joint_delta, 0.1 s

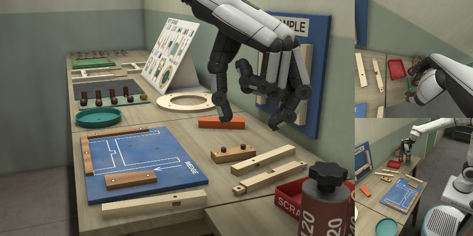R joints -5 7 112 -49 43 52, 637 -18 186, -1 -1 -100, 84 -54 -1, 56, tips 22 25 177, 33 104 178, 9 102 178, -14 57 94, -30 55 85. Torso joints 501. Base. Camera 394 -496 362, 23 91 -33, 97 -26 -2

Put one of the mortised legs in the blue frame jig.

R436592427419577648489t500507500i500496500m500496500r500500500l500500500 B500500500
